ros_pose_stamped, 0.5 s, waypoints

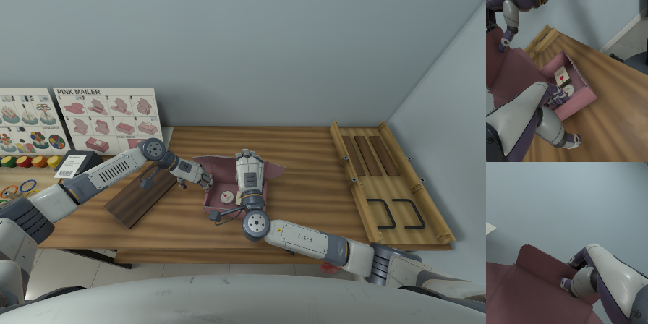R 495 8 1023, 86 14 -50, 50 -1 86, 0, tips 15 38 124, 21 52 125, 4 50 125, -13 49 122, -27 50 110. L 472 177 870, 1 -2 -100, 13 99 -1, 73, tips 15 -3 124, 21 -91 126, 4 -91 125, -13 -91 122, -27 -93 108. Base. Head 0 54. Camera 120 0 1526, 58 0 -81, 0 -100 0
right_pose: {position: {x: 0.4953, y: 0.0083, z: 1.0233}, orientation: {x: 0.591, y: 0.632, z: 0.396, w: 0.307}}
right_gripper: {position: 0.0000}
right_thumb: {thumb_x: 0.0151, thumb_y: 0.0382, thumb_z: 0.1239}
right_index: {index_x: 0.0214, index_y: 0.0521, index_z: 0.1255}
right_middle: {middle_x: 0.0039, middle_y: 0.0503, middle_z: 0.1251}
right_ring: {ring_x: -0.0132, ring_y: 0.0486, ring_z: 0.1217}
right_little: {little_x: -0.0275, little_y: 0.0503, little_z: 0.1098}
left_pose: {position: {x: 0.4715, y: 0.1770, z: 0.8695}, orientation: {x: 0.063, y: 0.998, z: -0.008, w: 0.006}}
left_gripper: {position: 0.0732}
left_thumb: {thumb_x: 0.0145, thumb_y: -0.0025, thumb_z: 0.1243}
left_index: {index_x: 0.0211, index_y: -0.0905, index_z: 0.1257}
left_middle: {middle_x: 0.0040, middle_y: -0.0909, middle_z: 0.1249}
left_ring: {ring_x: -0.0127, ring_y: -0.0913, ring_z: 0.1217}
left_little: {little_x: -0.0274, little_y: -0.0926, little_z: 0.1080}
base: {forward: 0.0000, left: 0.0000, turn_left: 0.000}
head: {pan: -0.001, tilt: 0.951}

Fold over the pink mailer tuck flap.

right_pose: {position: {x: 0.4887, y: 0.0093, z: 0.9971}, orientation: {x: 0.511, y: 0.568, z: 0.492, w: 0.417}}
right_thumb: {thumb_x: 0.0173, thumb_y: 0.0586, thumb_z: 0.1157}
right_index: {index_x: 0.0201, index_y: 0.0406, index_z: 0.1207}
right_middle: {middle_x: 0.0044, middle_y: 0.0474, middle_z: 0.1229}
right_ring: {ring_x: -0.0123, ring_y: 0.0449, ring_z: 0.1199}
right_little: {little_x: -0.0261, little_y: 0.0473, little_z: 0.1084}
left_pose: {position: {x: 0.4715, y: 0.1775, z: 0.8629}, orientation: {x: 0.062, y: 0.998, z: 0.001, w: 0.002}}
left_gripper: {position: 0.0750}
left_thumb: {thumb_x: 0.0146, thumb_y: -0.0025, thumb_z: 0.1243}
left_index: {index_x: 0.0212, index_y: -0.0905, index_z: 0.1257}
left_middle: {middle_x: 0.0028, middle_y: -0.0956, middle_z: 0.1263}
left_ring: {ring_x: -0.0127, ring_y: -0.0915, ring_z: 0.1217}
left_little: {little_x: -0.0274, little_y: -0.0927, little_z: 0.1082}
head: {pan: -0.004, tilt: 0.950}
